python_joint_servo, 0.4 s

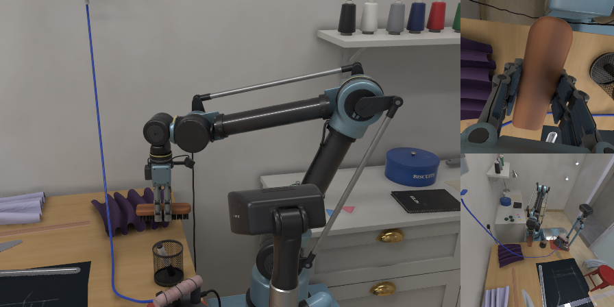R joints -68 -21 104 0 90 -15, 391 323 919, -1 0 -100, -99 13 1, 46. Camera -948 436 1636, 90 -21 -37, -22 -97 1
arm.servo_j([-1.181, -0.369, 1.819, -0.004, 1.567, -0.263])
arm.gripper.move(0.046)

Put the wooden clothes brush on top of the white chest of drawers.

arm.servo_j([-0.941, -0.536, 1.711, -0.011, 1.562, -0.321])
arm.gripper.move(0.037)
